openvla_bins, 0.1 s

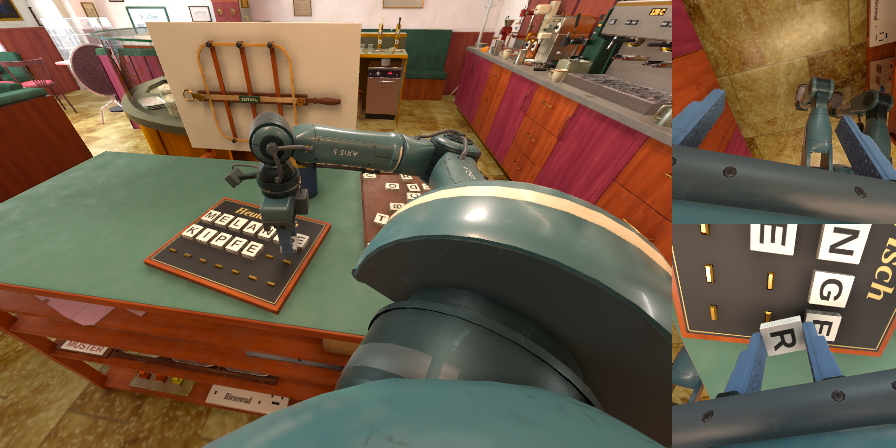R -93 34 507, 1 77 64, 2 -64 77, 37. L -430 307 -18, 0 77 64, 57 -53 63, 110. Base. Head -55 40. Camera 414, 0 -77 -64

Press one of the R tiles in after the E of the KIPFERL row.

118 130 129 128 143 140 62 128 128 128 128 128 128 255 128 128 128 128 128
